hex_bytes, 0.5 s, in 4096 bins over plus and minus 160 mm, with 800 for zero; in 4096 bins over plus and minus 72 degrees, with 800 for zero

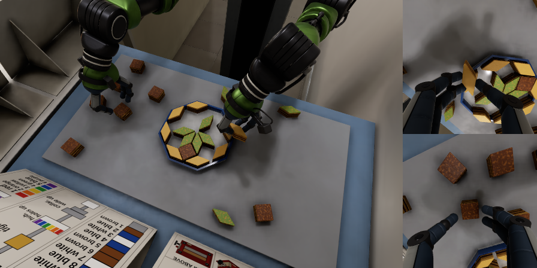R -247 515 354, 0 100 0, 61 0 79, 42, tips 0 -30 146, 12 29 147, -12 29 147. L 93 495 262, 1 100 0, -90 0 -43, 17, tips 0 17 145, 12 -21 147, -12 -13 147. Base. Camera 587, 0 90 44, 100 0 0

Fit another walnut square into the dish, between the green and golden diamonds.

800800800800800800A9480080080080080080080080080046B84584F7F98007E3FCD800800800800800800800800800800800800
